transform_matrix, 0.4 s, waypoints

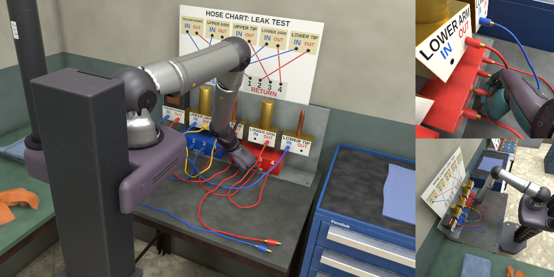R 636 -100 26, 45 16 -88, -5 -98 -21, 4, tips 18 33 107, 18 57 110, 6 46 62, -10 44 56, -22 43 51. Base. Camera -553 -469 802, 80 36 -47, 44 -90 5
matrix: 0.890 -0.053 0.454 0.636 -0.140 -0.977 0.161 -0.100 0.435 -0.207 -0.877 0.026; gripper: 0.004; thumb: 0.018 0.033 0.107; index: 0.018 0.057 0.110; middle: 0.006 0.046 0.062; ring: -0.010 0.044 0.056; little: -0.022 0.043 0.051
base: 0.000 0.000 0.000

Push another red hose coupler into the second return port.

matrix: 0.890 -0.052 0.454 0.642 -0.140 -0.977 0.163 -0.100 0.435 -0.208 -0.876 0.027; gripper: 0.000; thumb: 0.018 0.043 0.102; index: 0.021 0.044 0.102; middle: 0.007 0.045 0.062; little: -0.022 0.043 0.050
